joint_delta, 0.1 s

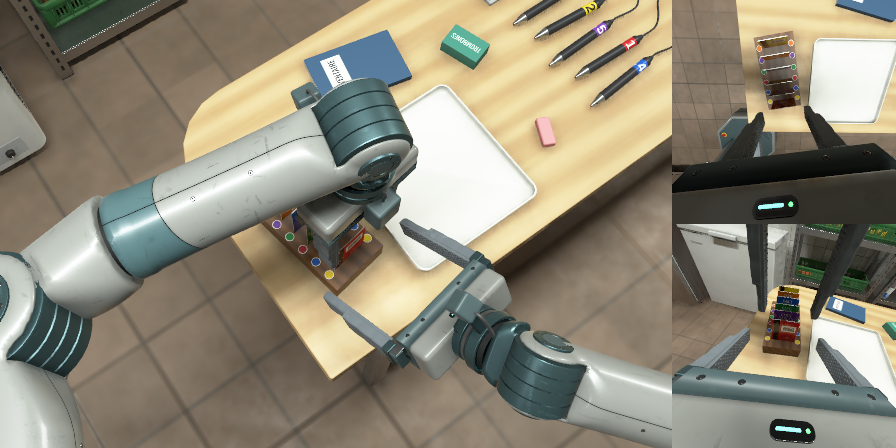R joints 64 23 -84 109 -149 45 -137, 637 132 87, 49 69 -53, 82 -58 0, 124. L joints 80 30 -74 91 81 -101 113, 657 162 138, 0 0 -100, 81 -58 0, 74. Torso joints 738. Camera 369 138 936, 35 5 -94, 17 -99 0

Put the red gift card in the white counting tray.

R482472492445484471490496 L483503494493485517488500
